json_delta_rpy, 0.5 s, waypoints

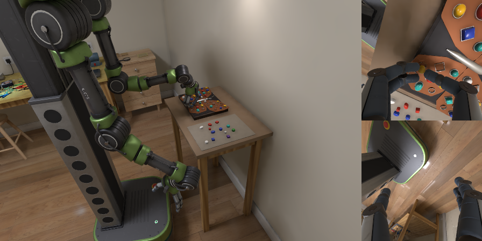R 257 -248 631, -29 8 -95, 73 -63 -28, 126, tips 0 -75 146, 12 74 147, -12 74 147. L 473 226 821, -6 -4 -100, 81 59 -7, 7, tips 0 13 129, 12 -12 131, -12 -11 130. Base. Camera 329 -868 1505, 5 81 -58, 99 -12 -9

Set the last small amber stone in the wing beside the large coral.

{"right": {"position": {"x": 0.0, "y": -0.1, "z": 0.0}}, "left": {"position": {"x": 0.8, "y": -0.1, "z": -10.8}, "rotation": {"roll": 0.1, "pitch": -0.1, "yaw": 0.0}, "grip": 0.04, "thumb": {"thumb_x": 0.0, "thumb_y": -0.8, "thumb_z": -0.3}, "index": {"index_x": 0.0, "index_y": 2.1, "index_z": -1.1}, "middle": {"middle_x": 0.0, "middle_y": 0.5, "middle_z": -0.1}}, "base": {"forward": 0.0, "left": -0.1, "turn_left": 0.0}}
